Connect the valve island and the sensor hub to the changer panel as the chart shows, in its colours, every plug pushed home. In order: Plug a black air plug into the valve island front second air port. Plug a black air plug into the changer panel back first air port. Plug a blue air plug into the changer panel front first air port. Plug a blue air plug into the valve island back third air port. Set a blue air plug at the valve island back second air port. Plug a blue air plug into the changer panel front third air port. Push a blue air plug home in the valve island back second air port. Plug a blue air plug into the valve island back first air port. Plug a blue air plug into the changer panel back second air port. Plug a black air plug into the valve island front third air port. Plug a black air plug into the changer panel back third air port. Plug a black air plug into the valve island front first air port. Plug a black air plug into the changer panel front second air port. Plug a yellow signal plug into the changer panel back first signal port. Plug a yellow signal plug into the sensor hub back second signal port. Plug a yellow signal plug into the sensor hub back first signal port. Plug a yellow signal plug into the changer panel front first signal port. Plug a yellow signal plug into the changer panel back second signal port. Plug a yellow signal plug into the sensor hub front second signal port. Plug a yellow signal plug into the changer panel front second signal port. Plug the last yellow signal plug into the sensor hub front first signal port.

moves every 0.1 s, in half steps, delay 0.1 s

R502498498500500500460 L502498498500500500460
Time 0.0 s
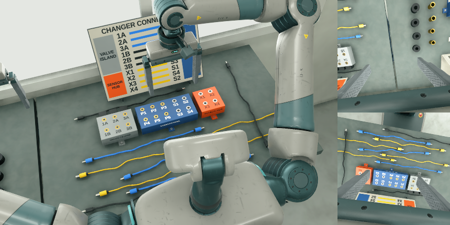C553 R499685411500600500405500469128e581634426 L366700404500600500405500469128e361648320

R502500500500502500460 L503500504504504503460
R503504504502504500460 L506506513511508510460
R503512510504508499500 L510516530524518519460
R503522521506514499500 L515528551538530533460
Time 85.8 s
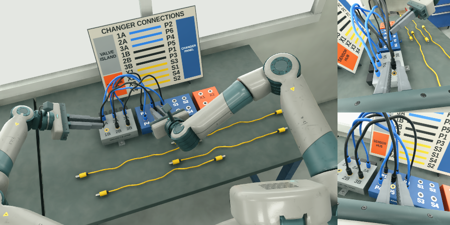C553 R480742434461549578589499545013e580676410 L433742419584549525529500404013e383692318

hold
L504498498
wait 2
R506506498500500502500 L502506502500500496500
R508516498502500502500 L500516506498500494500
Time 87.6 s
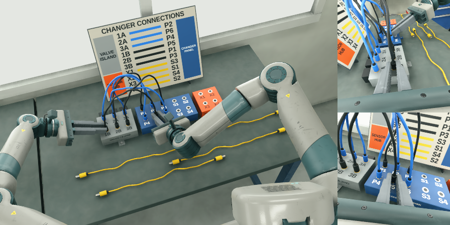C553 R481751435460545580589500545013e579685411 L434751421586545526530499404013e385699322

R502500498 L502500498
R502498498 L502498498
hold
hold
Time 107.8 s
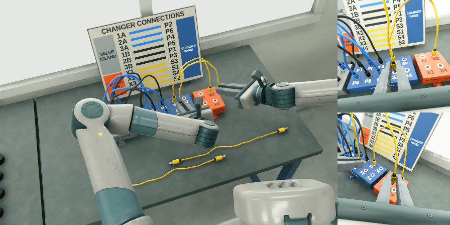C553 R539732450436549559568500573013e662679393 L505740438474549584596501529013e441681378

R433548559 L495508516
R454532540e444524533 L496506510
R473516521e463512520
hold
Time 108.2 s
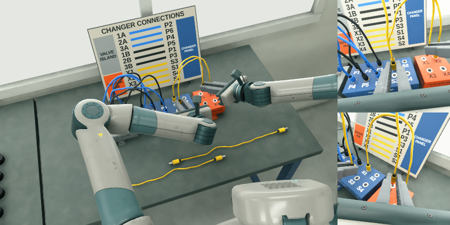C553 R527741461436549560569501573013e650686401 L504742442475548584596500529013e441682378

hold
hold
hold
hold
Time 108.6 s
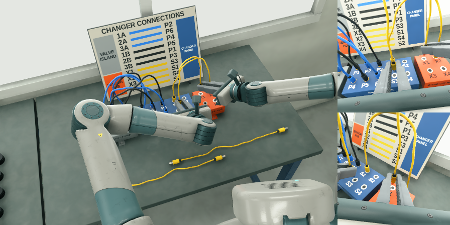C553 R525742462436548560569500573013e648687402 L504742442475548584596500529013e441682378

R500506498 L494508498500500498500
R502514500502500500500e502534500 L490518498
R504522500 L490526498
R502526500 L494528498
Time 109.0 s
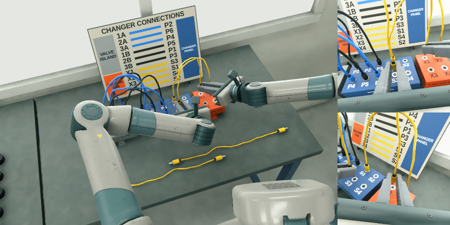C553 R525744462436548560569500573013e648688403 L503744442475549584596500529013e440683377

R500522500e502544498 L496526498e502518502
R500522498e504542498 L498526498
R500524498e502544498 L498526498
R500528498e500544498 L500528498
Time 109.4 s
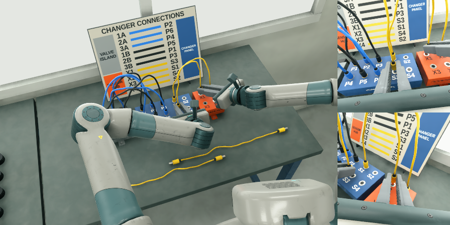C553 R526747463436548560569500573013e649695402 L502748442475549584596500529013e440686378

R498532498e500542498 L498530498
R498534498e498542498 L498534500
R498530498e498538498 L498530500
Re498532498
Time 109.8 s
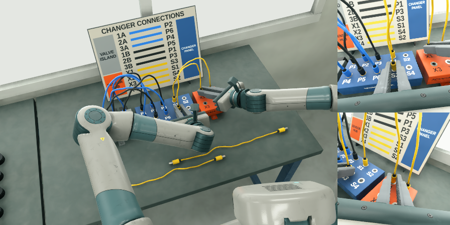C553 R526750463436546561569499573013e649701401 L503751442475547585596499529013e441689378

R498518498 L498514500
R498506498 L498506500
R498502498496500498500 L498502500
R498498498 L498498500
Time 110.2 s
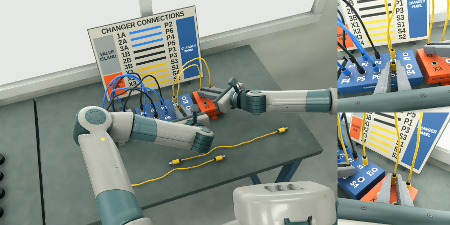C553 R526751463436546561569499573013e650705401 L503752442475547585596499529013e441690378

hold
hold
hold
hold
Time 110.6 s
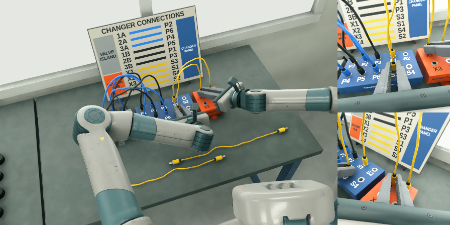C553 R526751463436547560569500573013e650704401 L503752442475549584596500529013e440689378

R498498498500500498511 L498498498500498500511
hold
hold
R498498498500500500500
R504494492 L500498496
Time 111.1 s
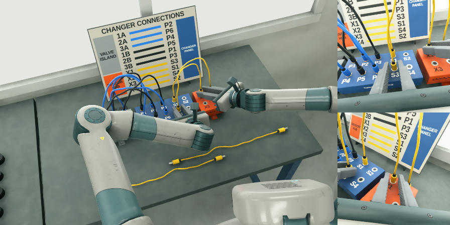C553 R526751463436548560569499573024e650704401 L502752442475549584596500529024e441689378

R513486483 L500496492
R532472466e537480482 L503490484
R555454445e560470467 L505484476
R576440424e585456450 L508478466
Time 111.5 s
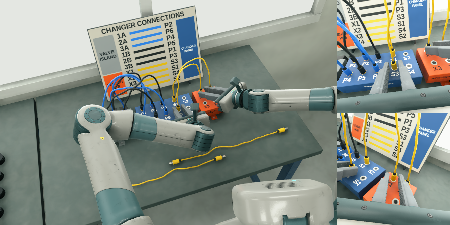C553 R529749460436548560569500573024e652703400 L503751441475549584596500529024e441689378

R593430408 L512476461500502500500e510474502
R601426399498498496500 L510476454498504502500e512454501
R607426397498496494500 L510476452494506504500e516442501
R611428395497492488500 L507478446488508505500e508446496
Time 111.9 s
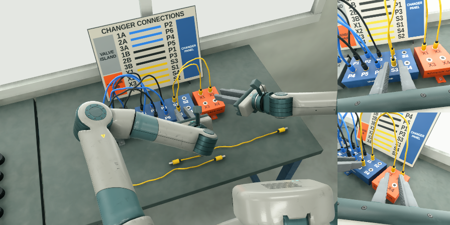C553 R544738446436548560568499573024e667696391 L505747435476549584596500528024e442685378

R615434396495490480500 L507478442482512509500
R617446400491486470500 L505482434471520515500
R617460404488480459500 L503486430463528520500
R610476415486474451500 L500492428455536526500
